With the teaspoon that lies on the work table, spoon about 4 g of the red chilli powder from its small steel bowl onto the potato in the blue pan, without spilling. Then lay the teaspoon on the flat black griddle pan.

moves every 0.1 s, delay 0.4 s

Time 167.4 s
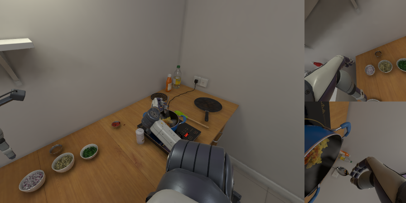C533 R521615412580522555444497583002t515539625i524555625m506555625r489543557l478541552e551631314 L382585312500600500589500454096t515512623i521394624m504394625r487393622l472396602e394566222 E437533

R452494512495500510500
R452498512494500510500
R451503513494499510500
R452510512495499509500
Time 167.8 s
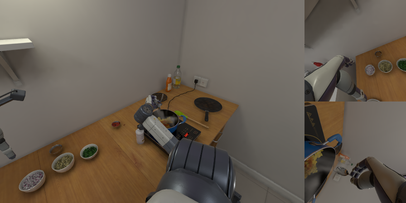C533 R506613415578533553445496583002t515539625i524555625m506555625r489543557l478541552e535631323 L382585312500600500589500454096t515512623i521394624m504394625r487393622l472396602e394566222 E437533

R453517512495500509500
R455522511495500509500
R455524511495499509500
R456526511495499509500
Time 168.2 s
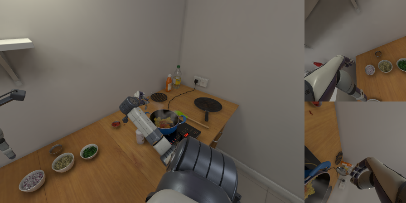C533 R485614421572548550445495583002t515539625i524555625m506555625r489543557l478541552e516628330 L382585312500600500589500454096t515512623i521394624m504394625r487393622l472396602e394566222 E437533

R456527511496499509500
R458529510496500509500
R461531510496500509500
R467536509496499508500
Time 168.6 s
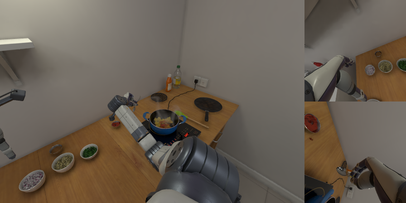C533 R466623425565560546446494584002t515539625i524555625m506555625r489543557l478541552e501625331 L382585312500600500589500454096t515512623i521394624m504394625r487393622l472396602e395566222 E437533

R473540507497499506500
R481541505498500505500
R487538503498500504500
R493531502499499503500
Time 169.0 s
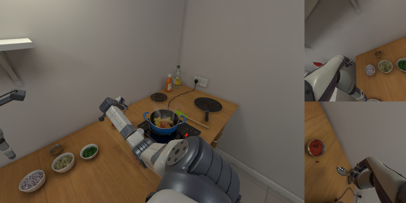C533 R449636430557570542447493585002t515539625i524555625m506555625r489543557l478541552e489620332 L382585312500600500589500454096t515512623i521394624m504394625r487393622l472396602e394566222 E437533

R497524500
R499517499499501501500
R499513498498502501500
R498509498496503502500
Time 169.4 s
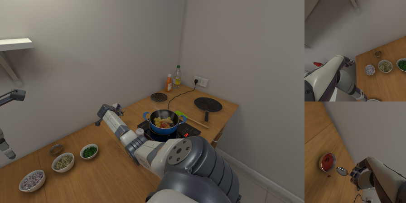C533 R441652432553575539448493585002t515539625i524555625m506555625r489543557l478541552e485617332 L382585312500600500589500454096t515512623i521394624m504394625r487393622l472396602e394566222 E437533

R498507498494504504500
R499505499492504507500
R500505499491503509500
R501506500489503510500
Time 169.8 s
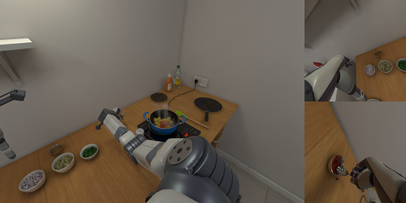C533 R440659431552577537449494586002t515539625i524555625m506555625r489543557l478541552e483615332 L382585312500600500589500454096t515512623i521394624m504394625r487393622l472396602e394566222 E437533

R501506502489503512500
R499505503492502511500
R497504503494501508500
R496502503497500505500
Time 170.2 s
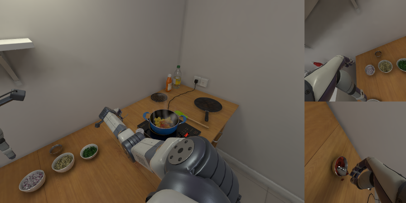C533 R439662430545586524454499589002t515539625i524556625m506555625r489543557l478541552e482613334 L382585312500600500589500454096t515512623i521394624m504394625r487393622l472396602e395566222 E437533

R496501504498500503500
R497501504499500503500
R497500505499500502500
R498501505499500502500
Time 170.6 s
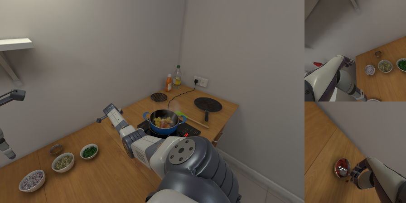C533 R438664431533593513456503590002t515539625i524555625m506555626r489543557l478541552e481610337 L382585312500600500589500454096t515512623i521394624m504394625r487393622l472396602e394566222 E437533

R498500506
R499501506499500502500
R500501507499500502500
R501501507499499505500
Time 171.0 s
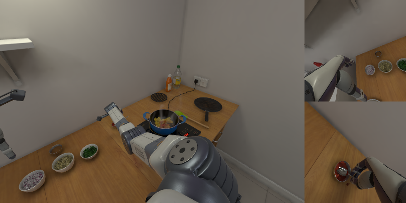C533 R437665433530595512456503590002t515539625i524555625m506555626r489543557l478541552e480606339 L382585312500600500589500454096t515512623i521394624m504394625r487393622l472396602e394566222 E437533

R502501507498499509500
R503500505498498511500
R503499503499498512500
R503499501500498512500
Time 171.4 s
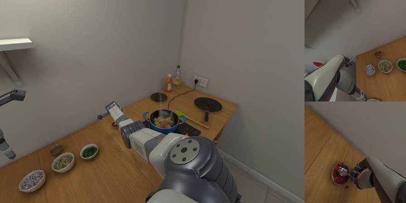C533 R436665435527596510456503590002t515539625i524555625m506555626r489543557l478541552e480602342 L382585312500600500589500454096t515512623i521394624m504394625r487393622l472396602e394566222 E437533

R503497500500498512500
R503494499499499511500
R504493498498499510500
R505491497498499507500
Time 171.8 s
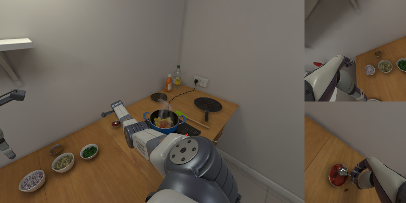C533 R437665437511599509453497588002t515539625i524555625m506555626r489543557l478541552e485607341 L382585312500600500589500454096t515512623i521394624m504394625r487393622l472396602e394566222 E437533

R505490496499500504500
R503493497499500502500
hold
R500500500
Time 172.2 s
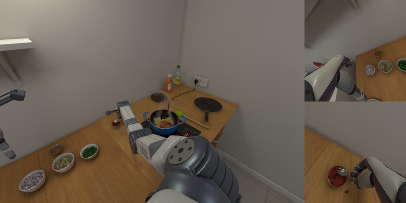C533 R438663436496600507452492588002t515539625i524555625m506555626r489543557l478541552e488613338 L382585312500600500589500454096t515512623i521394624m504394625r487393622l472396602e394566222 E437533

hold
hold
hold
hold
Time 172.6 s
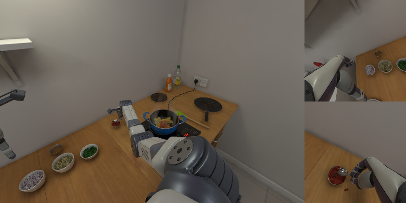C533 R439661435493600506452491588002t515539625i524555625m506555626r489543557l478541552e489614337 L382585312500600500589500454096t515512623i521394624m504394625r487393622l472396602e394566222 E437533

hold
hold
hold
hold
